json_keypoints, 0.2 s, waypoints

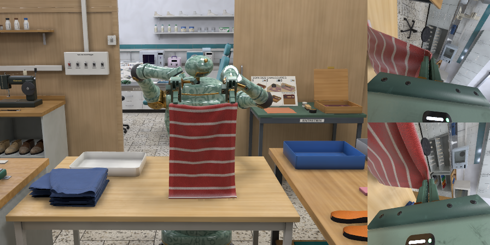R 731 -99 1207, 88 1 -48, 48 0 88, 4. L 728 146 1209, 88 -1 -48, 48 1 88, 4. Base. Camera 2317 -27 1490, -97 -2 -23, -2 100 -1
{"right": {"points": [625.4, -100.6, 1264.8, 724.7, -99.1, 1196.4, 736.5, -99.0, 1217.8]}, "left": {"points": [622.6, 146.9, 1266.1, 733.7, 145.7, 1219.2, 722.3, 145.4, 1198.3]}, "base": [0.0, 0.0, 0.000]}

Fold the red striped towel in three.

{"right": {"points": [545.7, -101.6, 1227.5, 623.4, -100.9, 1135.1, 641.5, -100.9, 1154.1]}, "left": {"points": [541.9, 146.1, 1229.2, 635.9, 144.9, 1153.9, 621.9, 144.7, 1139.1]}, "base": [0.0, 0.5, 0.000]}
